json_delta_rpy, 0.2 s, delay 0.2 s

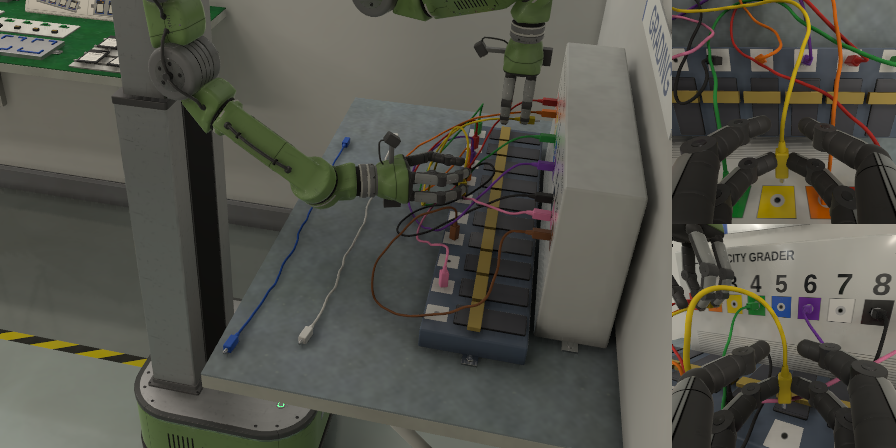R 493 -152 121, 95 32 3, 32 -95 5, 23, tips 19 -19 147, 18 20 147, -18 11 146, -18 -10 145. L 576 24 171, 2 -1 -100, 3 100 -1, 23, tips 18 20 147, 18 -19 147, -18 -12 145, -18 9 145. Base. Camera 553 -1385 816, -19 81 -55, 97 24 2

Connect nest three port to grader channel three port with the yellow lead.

{"right": {"position": {"x": 0.0, "y": 0.1, "z": -1.3}}, "left": {"position": {"x": 0.5, "y": -0.3, "z": -0.5}, "grip": 0.19}}
